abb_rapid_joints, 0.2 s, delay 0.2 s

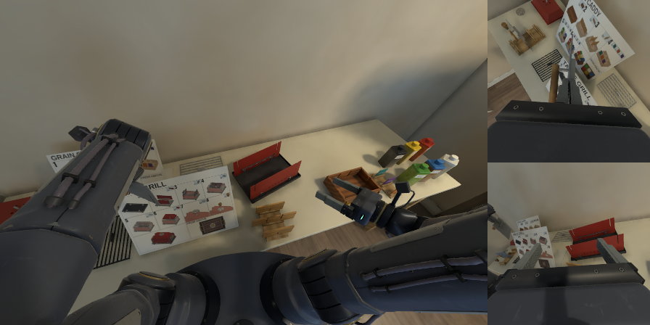R joints 73 -4 -1 136 62 84 48, 290 -299 333, 77 59 -23, 52 -80 -32, 110. L joints 70 -32 68 118 -27 56 -110, 356 302 393, 27 55 -79, 88 -47 -2, 2. Torso joints 581. Base. Camera 47 -9 790, 63 -7 -77, -11 -99 0
T_ROB_R: MoveAbsJ [72.8,-4.4,-0.9,136.5,61.5,84.2,47.6], vmax, fine, tool0;
T_ROB_R: g_MoveTo 110.0;
T_ROB_L: MoveAbsJ [70.2,-32.5,68.1,118.1,-26.9,56.2,-110.2], vmax, fine, tool0;
T_ROB_L: g_MoveTo 2.4;
Set_torso [581.0];
Set_base [0.0,0.0,0.0];

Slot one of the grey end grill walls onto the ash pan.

T_ROB_L: MoveAbsJ [83.9,-37.0,90.8,107.4,-19.4,60.6,-103.5], vmax, fine, tool0;
T_ROB_L: g_MoveTo 0.4;
